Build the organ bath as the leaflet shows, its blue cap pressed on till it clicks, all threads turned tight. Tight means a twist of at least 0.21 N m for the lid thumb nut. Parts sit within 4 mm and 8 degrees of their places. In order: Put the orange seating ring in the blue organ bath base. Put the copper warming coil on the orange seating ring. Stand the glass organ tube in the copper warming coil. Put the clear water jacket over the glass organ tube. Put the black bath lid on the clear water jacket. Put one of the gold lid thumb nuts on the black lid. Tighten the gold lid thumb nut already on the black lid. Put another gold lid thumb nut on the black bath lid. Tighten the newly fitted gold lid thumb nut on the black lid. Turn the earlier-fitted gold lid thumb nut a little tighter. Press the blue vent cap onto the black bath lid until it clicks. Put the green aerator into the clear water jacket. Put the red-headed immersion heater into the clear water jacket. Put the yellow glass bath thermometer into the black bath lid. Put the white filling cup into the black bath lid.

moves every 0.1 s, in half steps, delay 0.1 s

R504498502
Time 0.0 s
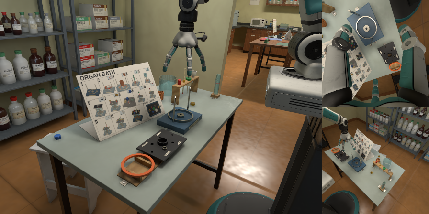C525 R531558482500600500457500410158t500410647i585472647m553573647r447573647l415472647e616443462

B504499500
R503498500 B514496500
B526491500
B535488500
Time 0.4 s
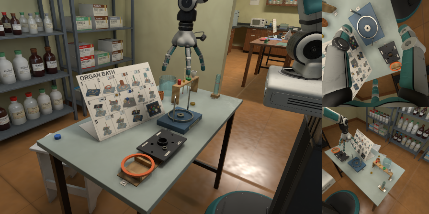C525 R528558485500600500457500410158t500410647i585472647m553573647r447573647l415472647e612443466

B539487501
B538488501
B530490500
B519494500
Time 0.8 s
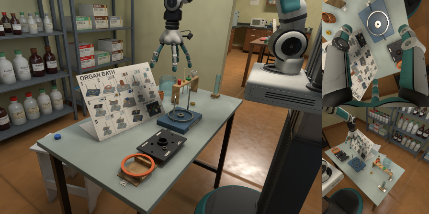C525 R514559498501600500457500410158t500410647i585472647m553573647r447573647l415472647e600444477

hold
hold
hold
hold
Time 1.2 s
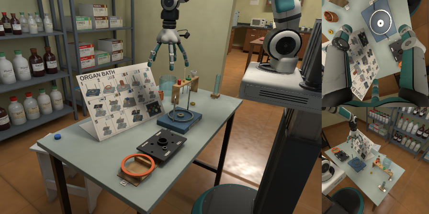C525 R514558498500600500457500410158t500410647i585472647m553573647r447573647l415472647e600443478

hold
hold
hold
hold
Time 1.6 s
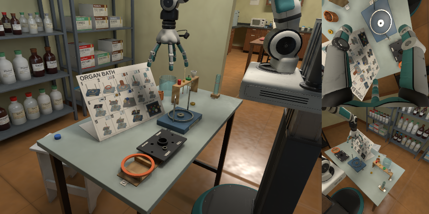C525 R514558498500600500457500410158t500410647i585472647m553573647r447573647l415472647e599444479

R499510481500504500500t500503500i497501500m498498500r502498500l503501500
R491524460500510500500t500506500i494502500m496495500r504495500l506502500
R485538437500516500500t500509500i491503500m495493500r505493500l509503500
R480546421500522500500t500510500i491503500m494492500r506492500l509503500
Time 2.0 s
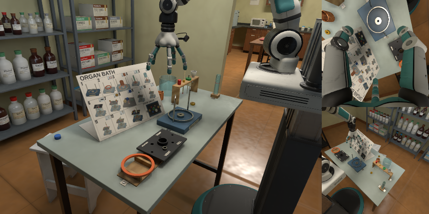C525 R511563490501600500451501413152t500416647i579474647m549568647r451568647l420474647e595445477

R481552411500524500500t500509500i490503500m494492500r506492500l510503500
R479554409498522501500t500507500i496501500m498497500r502497500l504501500
R479554409500522503500i496501500m498497500r502497500l504501500
R481552411500524503500t500498501i494502501m497495501r504495501l506502501
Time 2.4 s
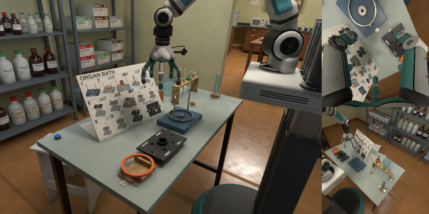C525 R506575471501600501437501423135t500426647i572476647m545562647r455562647l428476647e586449472

R481552411498524501500t500510502i477508501m485480501r515480501l523508501
R478552410498522501500t500498499i500500499m500499499r500499499l500500499
R478554410498522501500t500501499i501500499m500500499r500500499l499500499
R478552410498522501500i512496498m507509498r493509498l488496498
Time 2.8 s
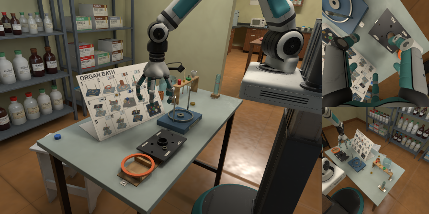C525 R501587451501600501424501435122t500427647i564479647m539554647r461554647l436479647e575455464

R479552412498522501500i506498499m504505499l494498499
R478552410498522501500
R481554411498524501500
R481554411498524501500r499501500
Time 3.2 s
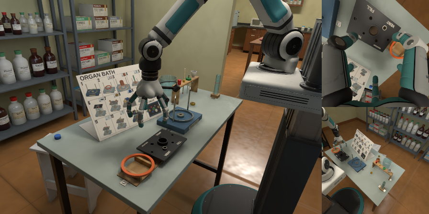C525 R496599432501600501414501449130t500427647i569477646m543559646r458559646l431477646e566465454

R479556412498522501500
R479558415498522501500
R481560418498518501500
R484558426498512501500
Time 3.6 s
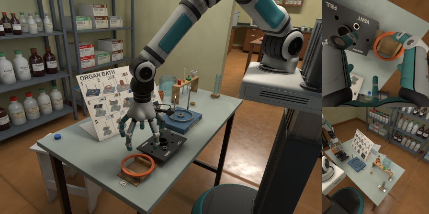C525 R491614411501600500407501464130t500427647i569477646m543559646r457559646l431477646e558478443

R489552447498506501500
R495540472
R499520491
R502504499
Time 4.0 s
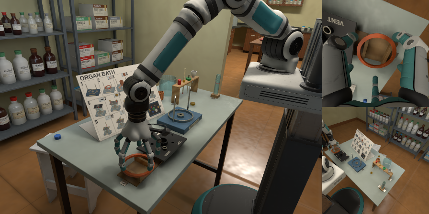C525 R489621405501600500406501466130t500427647i569477646m543559646r457559646l431477646e555487438

hold
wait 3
R502496503
hold
R504496502
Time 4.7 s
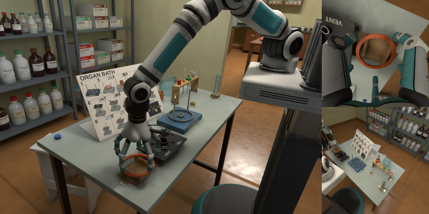C525 R489621405501600500406501465130t500427647i569477646m543559646r457559646l431477646e555487438

hold
hold
hold
R504514499
R506532498t500502499i498501500m498498500r502498500l502501500
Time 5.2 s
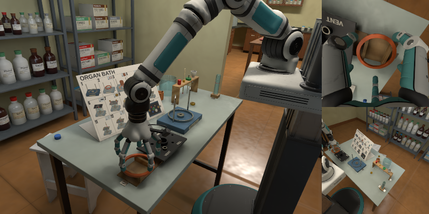C525 R489621405501600500406500465130t500427647i569477646m543559646r457559646l431477646e555487438

R506536498t500506499i495502500m496496500r504495500l505502500
R502526499t500509500i491503500m495493500r506492500l509503500
R503512500t500510500i489503500m494491500r506491500l511503500
R503502500t500508500i495502500m494491500r503495500l505502500
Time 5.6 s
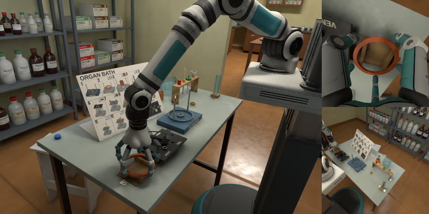C525 R490628405501600500406501465118t500433646i564479646m540555646r461554646l436479646e553492437

Rt500497501m498497501
Rt500500501i491503501m495493501r506492501l508503501
Rt500505500i486504500m492489500r509488500l514504500
Rt500507500i485505500m491488500r509488500l515505500
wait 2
R501478502
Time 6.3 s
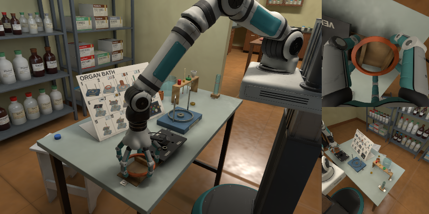C525 R490628405501600500406500465115t500433647i563479646m538553647r462552646l437479646e553492437

R503454505
R512430514
R526420530
R539420551
